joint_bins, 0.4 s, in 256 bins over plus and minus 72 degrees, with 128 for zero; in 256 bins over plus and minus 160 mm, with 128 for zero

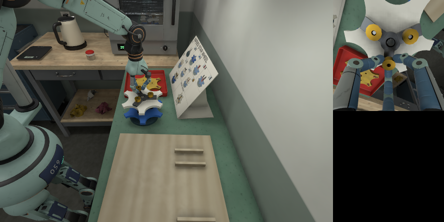R joints -36 27 96 -4 54 -151, 419 300 152, 0 0 -100, -99 -16 0, 21, tips 0 -18 145, 17 9 146, -16 9 146. Torso joints 315. Base. Camera 539 -347 631, 2 72 -70, 100 0 3

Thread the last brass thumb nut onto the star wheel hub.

128 129 128 128 127 129 12 128 128 128 127 128 127 128 128 128 128 128 128 128
